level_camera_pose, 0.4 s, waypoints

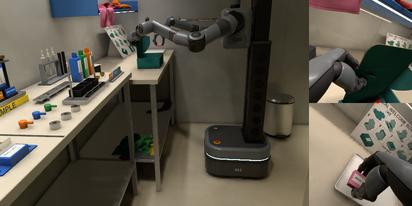R 26 288 2340, 0 100 -2, -99 0 15, 37, tips 17 16 123, 26 70 125, 6 70 124, -15 70 121. L -133 201 1850, 15 57 81, 98 2 -19, 1, tips 16 -33 123, 24 -51 124, 6 -50 123, -13 -51 120. Base. Camera 1187, -2 33 94, 100 5 0
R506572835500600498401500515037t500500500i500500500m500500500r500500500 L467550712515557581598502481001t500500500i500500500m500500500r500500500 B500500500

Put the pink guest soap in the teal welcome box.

R509569805500600497402500518023t501514498i499493498m500497499r500498500 L467550713514557581598503481000t503477490i499513493m500513491r500502499 B500500499
